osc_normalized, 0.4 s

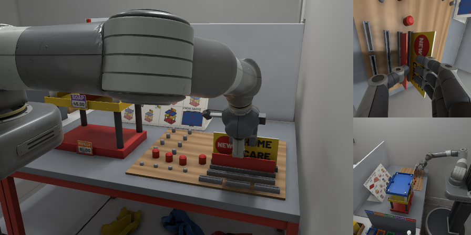R 497 -437 105, 55 1 -84, 84 -1 55, 14, tips 0 -19 176, 30 17 178, 0 17 178, -30 17 178. Base. Camera -369 -525 491, 90 30 -33, 31 -95 -1

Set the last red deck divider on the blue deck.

[0.001, -0.038, -0.111, 0.000, 0.000, 0.000, 0.82, 0.000, 0.000, 0.000, 0.000, 0.000, 0.000, 0.000, 0.000, 0.000, 0.000, 0.000, 0.000, 0.000, 0.000, 0.000]
